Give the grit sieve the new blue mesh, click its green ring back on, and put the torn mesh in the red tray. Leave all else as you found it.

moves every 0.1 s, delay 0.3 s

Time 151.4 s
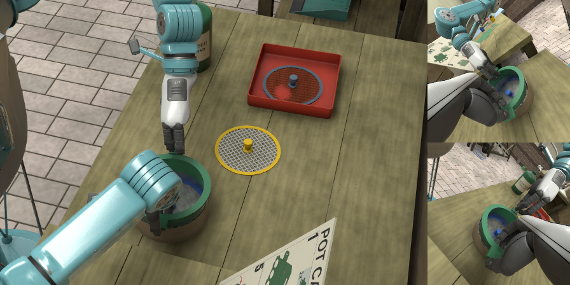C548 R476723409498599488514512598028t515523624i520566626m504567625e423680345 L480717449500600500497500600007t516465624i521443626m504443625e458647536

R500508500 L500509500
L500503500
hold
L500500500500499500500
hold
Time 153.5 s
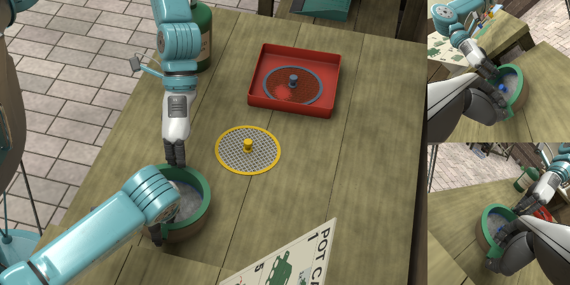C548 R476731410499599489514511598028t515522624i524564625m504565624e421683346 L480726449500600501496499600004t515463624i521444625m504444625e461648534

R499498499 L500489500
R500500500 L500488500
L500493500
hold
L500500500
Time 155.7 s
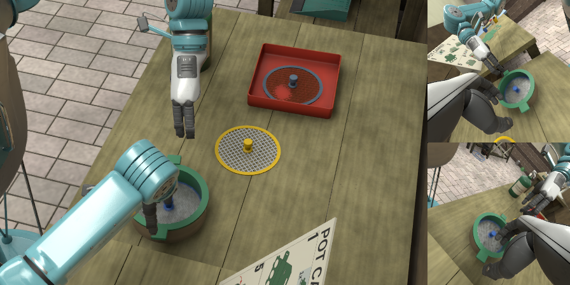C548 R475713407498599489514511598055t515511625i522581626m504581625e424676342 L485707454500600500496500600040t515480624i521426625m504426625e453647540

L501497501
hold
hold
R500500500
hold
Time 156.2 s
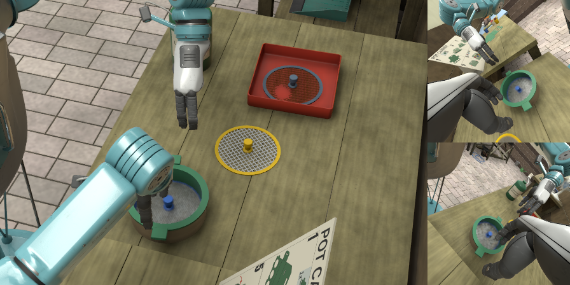C548 R474703402498599489514511598055t515511625i522581626m504581625e424671338 L486703456500600500496500600040t515480624i521426625m504426625e452647541

hold
hold
hold
hold
hold
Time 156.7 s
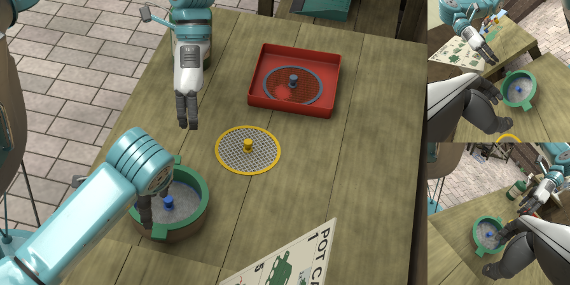C548 R474703402498599489513511598055t515511625i522581626m504581625e424671338 L486703456500600500496500600040t515480624i521426625m504426625e452647541

hold
hold
hold
hold
hold
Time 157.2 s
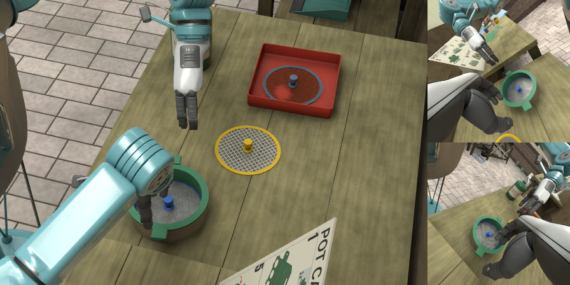C548 R474703402498599489513511598055t515511625i522581626m504581625e424671338 L486703456500600500496500600040t515480624i521426625m504426625e452647541

done
